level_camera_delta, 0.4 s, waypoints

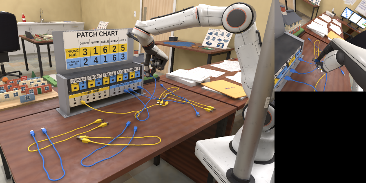R 84 331 1166, -12 98 15, 77 0 64, 0, tips 21 50 176, 23 79 178, 9 64 89, -14 61 79, -31 59 72. Base. Camera 508, 1 36 93, 100 -2 0

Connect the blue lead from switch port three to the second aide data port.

R497502504500501500500t503515495i502485494m500501499r500501499l500501499 B500500500
